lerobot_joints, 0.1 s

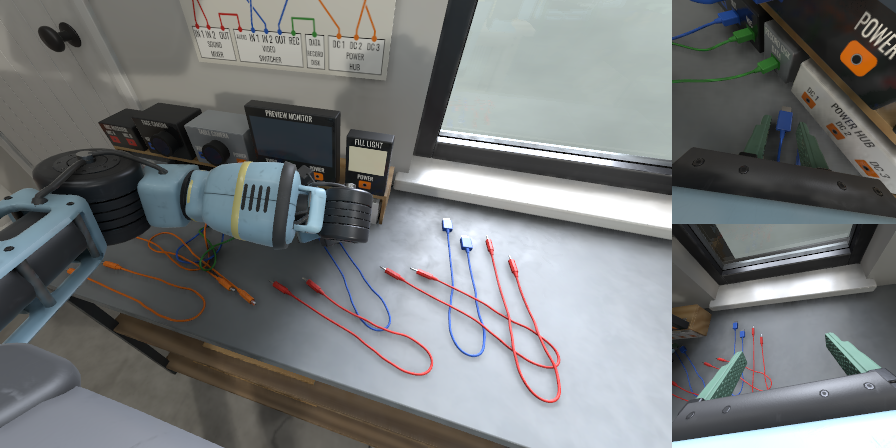R joints 128 80 -63 129 80 -79 42, 505 -343 264, 69 11 -71, 15 -99 -1, 110. L joints 117 27 -96 101 41 -104 117, 602 191 20, 51 49 -71, 69 -73 0, 36. Torso joints 276. Base. Head 17 46. Camera 230 24 433, 67 21 -72, 29 -96 0
{"right_j1.pos": 127.6, "right_j2.pos": 79.6, "right_j3.pos": -62.6, "right_j4.pos": 128.8, "right_j5.pos": 80.1, "right_j6.pos": -78.9, "right_j7.pos": 41.8, "right_grip.pos": 100, "left_j1.pos": 116.5, "left_j2.pos": 27.0, "left_j3.pos": -96.3, "left_j4.pos": 101.3, "left_j5.pos": 41.1, "left_j6.pos": -103.6, "left_j7.pos": 116.8, "left_grip.pos": 32, "t1.pos": 276.4, "forward.pos": 0.0, "left.pos": 0.0, "turn_left.pos": 0.0, "pan.pos": 17.1, "tilt.pos": 45.8}

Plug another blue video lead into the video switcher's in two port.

{"right_j1.pos": 127.6, "right_j2.pos": 79.6, "right_j3.pos": -62.6, "right_j4.pos": 128.8, "right_j5.pos": 80.1, "right_j6.pos": -78.9, "right_j7.pos": 41.7, "right_grip.pos": 100, "left_j1.pos": 116.2, "left_j2.pos": 27.0, "left_j3.pos": -96.4, "left_j4.pos": 100.7, "left_j5.pos": 40.6, "left_j6.pos": -102.9, "left_j7.pos": 116.6, "left_grip.pos": 32, "t1.pos": 276.4, "forward.pos": 0.0, "left.pos": 0.0, "turn_left.pos": 0.0, "pan.pos": 17.1, "tilt.pos": 45.8}
